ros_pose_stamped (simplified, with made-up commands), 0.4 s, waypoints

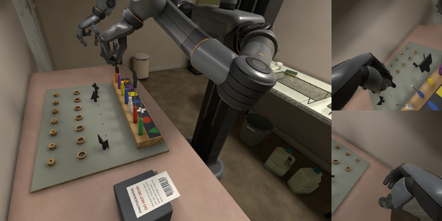R 557 -367 1025, 0 0 -100, 99 -10 0, 35, tips 16 21 123, 26 73 125, 6 72 125, -13 40 66. L 511 30 1082, -1 -3 -100, -96 26 1, 0, tips 16 -42 123, 24 -54 125, 6 -55 124, -13 -42 56. Base. Camera 621 606 1315, -40 -69 -60, -90 43 10
right_pose: {position: {x: 0.5574, y: -0.3675, z: 1.0246}, orientation: {x: -0.743, y: -0.669, z: 0.000, w: 0.002}}
right_gripper: {position: 0.0346}
right_thumb: {thumb_x: 0.0164, thumb_y: 0.0214, thumb_z: 0.1234}
right_index: {index_x: 0.0259, index_y: 0.0726, index_z: 0.1247}
right_middle: {middle_x: 0.0056, middle_y: 0.0724, middle_z: 0.1245}
right_ring: {ring_x: -0.0131, ring_y: 0.0402, ring_z: 0.0664}
left_pose: {position: {x: 0.5115, y: 0.0299, z: 1.0822}, orientation: {x: 0.607, y: -0.795, z: 0.007, w: 0.015}}
left_gripper: {position: 0.0000}
left_thumb: {thumb_x: 0.0162, thumb_y: -0.0417, thumb_z: 0.1227}
left_index: {index_x: 0.0241, index_y: -0.0542, index_z: 0.1250}
left_middle: {middle_x: 0.0056, middle_y: -0.0546, middle_z: 0.1241}
left_ring: {ring_x: -0.0135, ring_y: -0.0419, ring_z: 0.0564}
base: {forward: 0.0000, left: 0.0000, turn_left: 0.000}

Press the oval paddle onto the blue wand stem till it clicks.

right_pose: {position: {x: 0.5572, y: -0.3674, z: 1.0245}, orientation: {x: -0.743, y: -0.669, z: 0.000, w: 0.002}}
right_gripper: {position: 0.0344}
right_thumb: {thumb_x: 0.0164, thumb_y: 0.0211, thumb_z: 0.1234}
right_index: {index_x: 0.0260, index_y: 0.0726, index_z: 0.1247}
right_ring: {ring_x: -0.0133, ring_y: 0.0403, ring_z: 0.0658}
left_pose: {position: {x: 0.4754, y: -0.0020, z: 1.1089}, orientation: {x: 0.704, y: -0.709, z: 0.042, w: -0.009}}
left_thumb: {thumb_x: 0.0230, thumb_y: -0.0768, thumb_z: 0.1027}
left_index: {index_x: 0.0221, index_y: -0.0312, index_z: 0.1130}
left_middle: {middle_x: 0.0056, middle_y: -0.0369, middle_z: 0.1131}
left_ring: {ring_x: -0.0135, ring_y: -0.0430, ring_z: 0.0564}
